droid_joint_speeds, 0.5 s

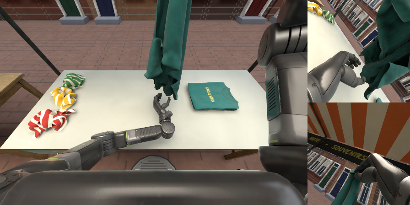R joints 104 18 -27 88 44 -58 26, 488 -61 1680, 79 55 -26, 22 15 96, 0, tips 14 40 125, 21 52 126, 4 54 127, -13 47 122, -27 49 109. L joints 32 3 -81 85 125 88 -1, 479 -71 954, 88 -46 -8, -47 -88 0, 42, tips 15 -18 125, 21 -75 126, 4 -75 126, -12 -76 121, -28 -78 109. Torso joints 382. Base. Head 0 54. Camera 66 -2 1464, 59 0 -81, 0 -100 0

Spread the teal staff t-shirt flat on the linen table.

[0.00, 0.00, 0.00, 0.00, 0.00, 0.00, 0.00, 1.00, 0.000, 0.000, 0.000, 0.000, 0.000, 0.000, 0.000, 0.000, 0.000, 0.000, 0.000, 0.000, 0.000, 0.000, 0.000, 0.23, -0.24, -0.09, -0.48, 0.16, -0.01, 0.23, 0.56, 0.000, 0.000, 0.000, 0.000, 0.000, 0.000, 0.000, 0.000, 0.000, 0.000, 0.000, 0.000, 0.000, 0.000, 0.000, 0.000, 0.000, 0.000, 0.000, 0.00, 0.00]
